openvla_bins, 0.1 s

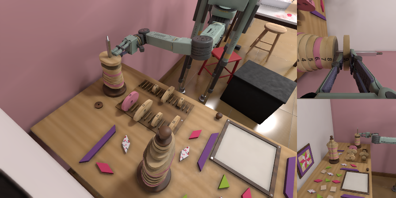R -166 -225 821, -58 60 -55, 5 -64 -76, 15. Base. Camera 695, 6 -65 -76

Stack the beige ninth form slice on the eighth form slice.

128 129 129 128 128 128 16 128 128 128
